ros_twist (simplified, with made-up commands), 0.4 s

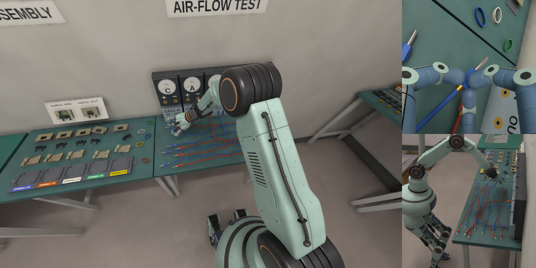R 554 283 81, 21 71 -68, 96 -4 26, 9, tips 0 -14 133, 7 4 130, -13 8 132. Base. Head -10 54. Camera 46 197 693, 58 -10 -81, -17 -98 0

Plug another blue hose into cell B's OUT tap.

twist: {linear: {x: -0.054, y: -0.098, z: 0.020}, angular: {x: 0.10, y: 0.11, z: -0.66}}
gripper: {position: 0.000}
thumb: {thumb_x: 0.000, thumb_y: 0.003, thumb_z: -0.003}
index: {index_x: 0.000, index_y: 0.000, index_z: 0.000}
middle: {middle_x: 0.000, middle_y: -0.002, middle_z: -0.003}
cmd_vel: {linear: {x: 0.000, y: 0.000}, angular: {z: 0.000}}
head: {pan: 0.00, tilt: 0.00}
